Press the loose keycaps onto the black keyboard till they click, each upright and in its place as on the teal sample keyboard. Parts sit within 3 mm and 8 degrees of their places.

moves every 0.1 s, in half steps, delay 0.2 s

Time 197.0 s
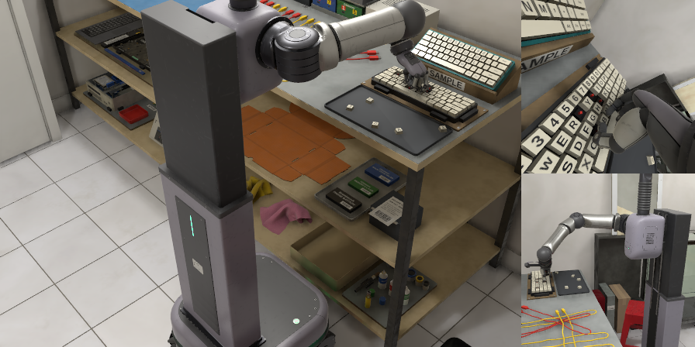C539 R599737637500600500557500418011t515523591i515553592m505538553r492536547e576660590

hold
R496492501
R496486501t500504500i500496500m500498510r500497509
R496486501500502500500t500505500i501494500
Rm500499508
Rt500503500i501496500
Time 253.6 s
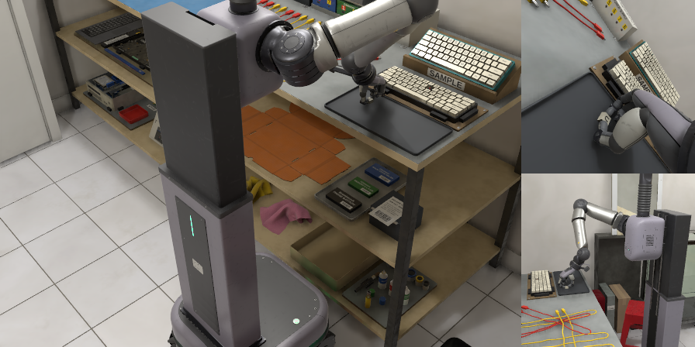C539 R567742633500600500573500569006t515526590i515551591m505537558r492534552e577642575

Ri501493497m500500497r500500498
R498498499
R498494499
R498490499t500507497m500501498r500501498
R497476501
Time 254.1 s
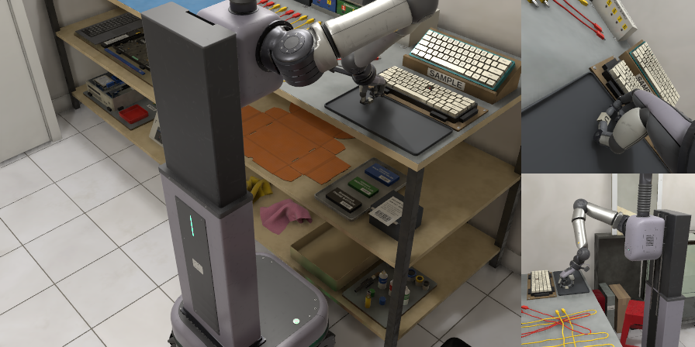C539 R567742633500600500573500569006t515525590i515550592m506537554r492534549e577642575

R502462501500496500500
R518448504500480500500
R540446506500458500500r500501499
R571460511500430500500
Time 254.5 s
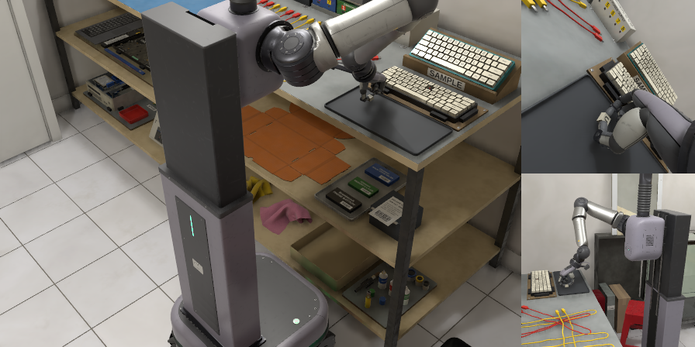C539 R567739633500600500572500569006t515525590i515550592m506538553r492535547e577639573

R595478515499408502500e493478459
R607494515499394502500
R612498519502390501500e485492565
R612496519503388499500e485512607
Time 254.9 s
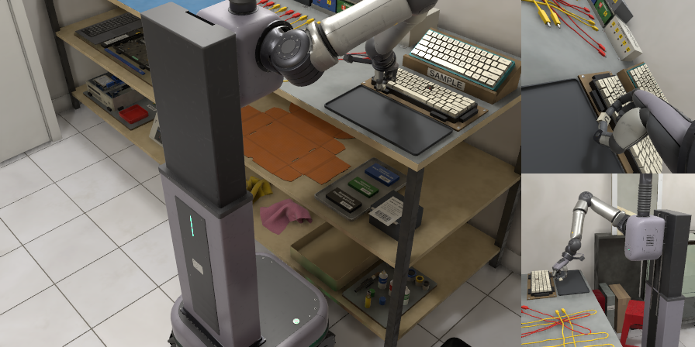C539 R578732635500600499543501590006t515525590i515550592m505538553r492536546e575632564

R608494520503390499500e491548620
R594492517502402501500e498576606
R576496513500418500500e506594583
R550500509500442500500e506584555
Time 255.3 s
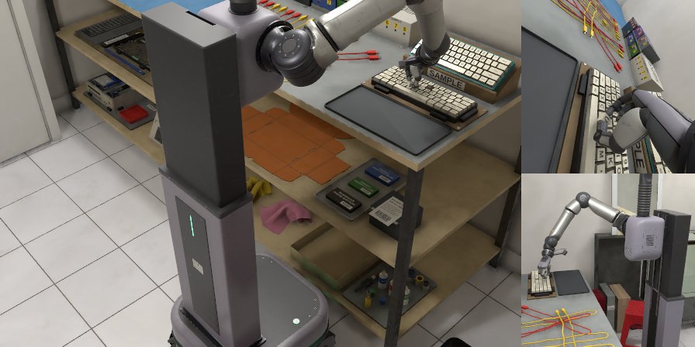C539 R599732638500600500477500597006t515525590i515550592m506538553r492536546e572634579

R528504506500464500500e501562532
R511504504
hold
hold
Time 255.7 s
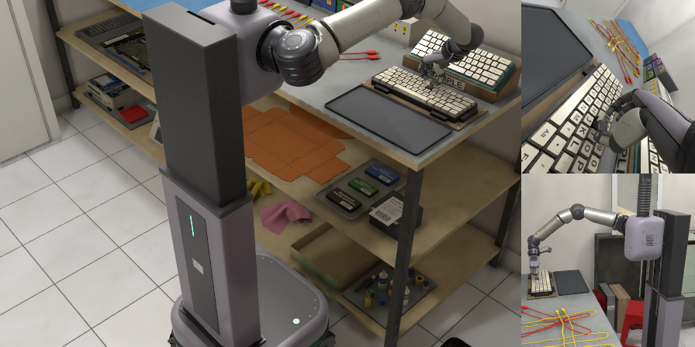C539 R610733640500600500440500580006t515525590i515550592m506538553r492536546e573649591

hold
R496506499501500498500
R496514499501498498500
R496518499
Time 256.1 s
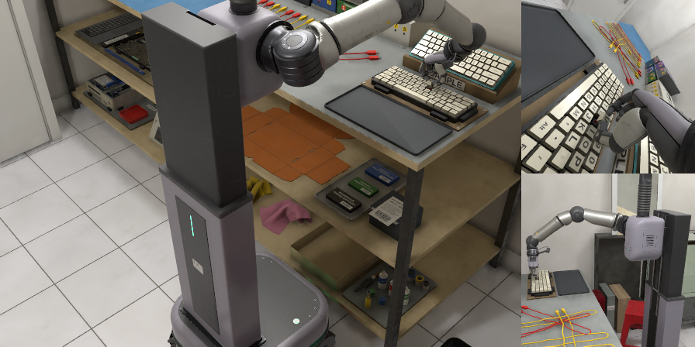C539 R611733640500600500439500579006t515525590i515550592m506538553r492536546e573651592

R498514499
R498508499500500500500
R498504499t500505498i501495497
Rt500502499i500498499
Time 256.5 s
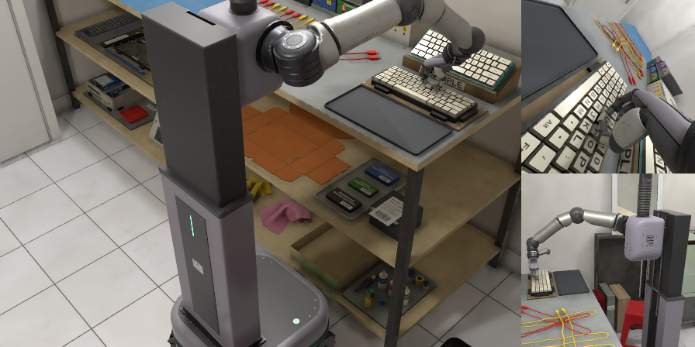C539 R610736640501600500438500578006t515525590i515550592m506538553r492536546e573652592

Rt500499500i500501500
Rt500498500i500502500
Rt500497500i500503500
hold
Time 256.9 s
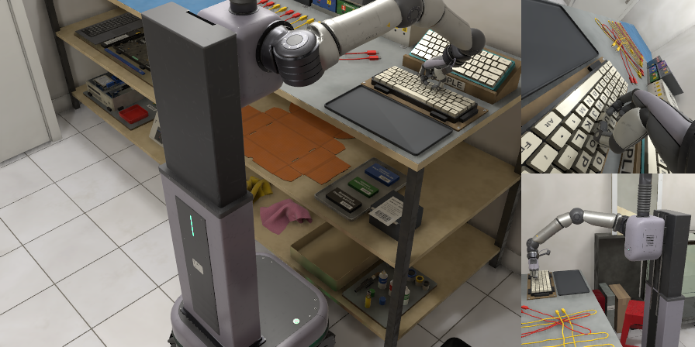C539 R611736640500600500438500578006t515525590i515551592m506538553r492536546e573653592

Rt500499500
Rt500501500
Ri499501500
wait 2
R497498503500510500500t500499500i499502500
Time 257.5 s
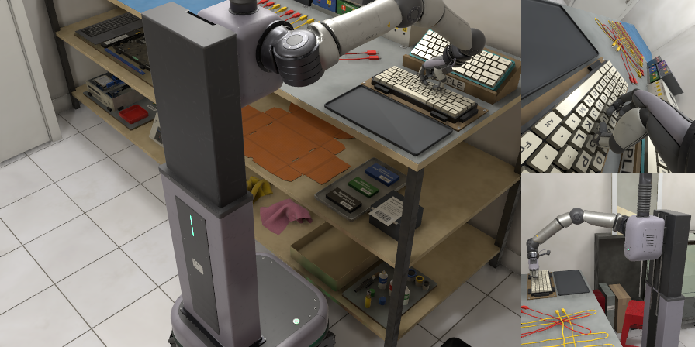C539 R611736640500600500438500578009t515524590i515554591m506538553r492536546e573653592

R497500503500518500500t500504500i500498500m500499510r500498509
R497500503500516500500t500502499i500498499m500499509
Rt500504499i501496499m500500505r500499505
Rt500503499m500500498r500501498
Ri500497499r500500498
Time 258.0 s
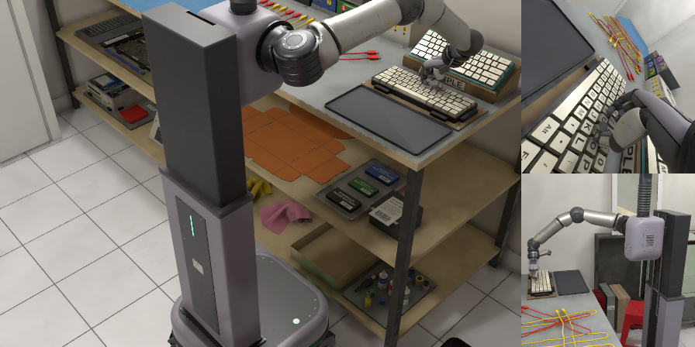C539 R610737640500600500444500583007t515525590i515553591m506536559r492534553e573652592

Rt500503499m500500497r500500498
R496498501m500500497r500500498
Rt500503499i500498500
hold
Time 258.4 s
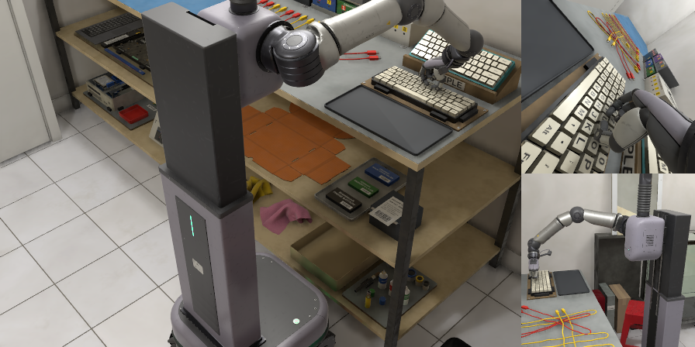C539 R611737640500600500445500583004t515527590i515550590m506536557r492534552e573651592

Rt500501500i500499500m500500501r500500501
Rt500499500i500501500
Rt500498500i500503500
hold
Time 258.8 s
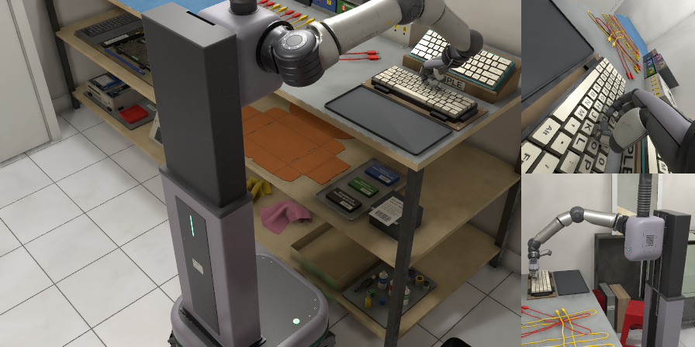C539 R610737640500600500445500583004t514527590i515549590m506536556r492534550e573651592

hold
Rt500499500
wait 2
R500490500
R501484498t500503501i500498502m500500506r500499504
